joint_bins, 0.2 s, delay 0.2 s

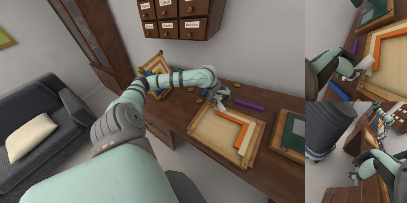R joints 9 87 -3 108 145 -85 -52, 398 -367 78, -1 0 -100, 1 100 0, 26, tips 13 20 104, 20 59 105, 6 59 105. L joints 41 67 -26 114 79 -75 44, 548 264 70, 0 0 -100, -92 40 0, 15, tips 13 -25 104, 20 -52 105, 5 -52 105. Torso joints 167. Base. Head 63 41. Camera 164 75 521, 17 67 -72, 86 -45 -21

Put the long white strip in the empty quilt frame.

128 128 128 128 128 128 128 81 128 128 128 128 128 128 128 128 128 136 117 119 129 147 126 88 0 128 128 128 128 128 128 128 128 128 128 128 128 128 128 128
